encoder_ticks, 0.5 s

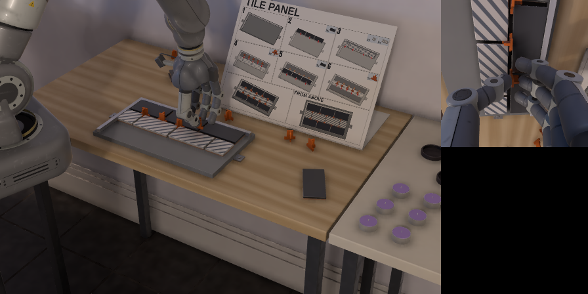R joints -2 28 0 122 -4 30 -29, 534 30 62, 9 3 -100, 93 36 9, 9, tips 0 -16 175, 30 10 176, 0 16 178, -30 12 177. Torso joints 745. Base. Camera -239 -1129 906, 49 67 -56, 80 -60 -2
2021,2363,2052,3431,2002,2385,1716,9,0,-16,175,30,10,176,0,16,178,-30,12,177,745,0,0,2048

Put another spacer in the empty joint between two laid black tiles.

2025,2366,2056,3431,2006,2382,1713,0,0,-11,173,30,10,176,0,8,175,-30,11,177,745,0,0,2048
